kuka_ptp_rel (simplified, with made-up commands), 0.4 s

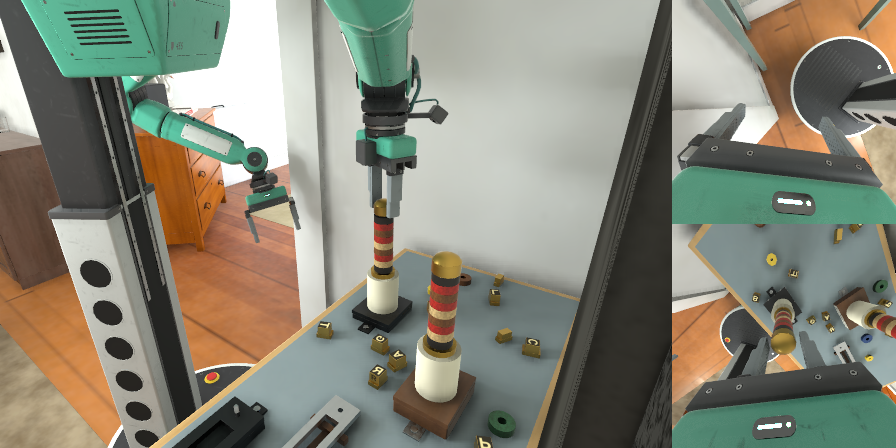R joints 80 32 -112 113 70 -70 -125, 459 -104 1005, 1 -1 -100, 52 -85 1, 45. L joints -49 4 8 113 34 -51 97, 166 264 777, 29 -28 -92, -88 -46 -14, 110. Torso joints 860. Base. Camera 451 -747 1254, -11 91 -40, 99 10 -3

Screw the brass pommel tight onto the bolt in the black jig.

R: PTP_REL {A1 0.16, A2 -0.21, A3 -0.22, A4 -0.04, A5 0.10, A6 0.09, A7 -1.33}
R: GRIP(0.0)
